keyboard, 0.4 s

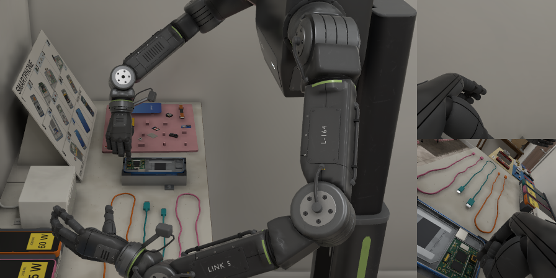R -181 911 1562, 9 100 -1, -7 0 -100, 0, tips 18 37 67, 15 39 104, 5 36 63, -8 34 56, -19 32 50. L -203 722 1040, -43 -17 89, 86 23 46, 81, tips 13 10 103, 18 -89 104, 3 -89 105, -11 -90 102, -24 -88 86. Base. Camera 971, 1 48 88, 100 -3 0

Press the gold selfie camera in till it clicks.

R> f11 i1
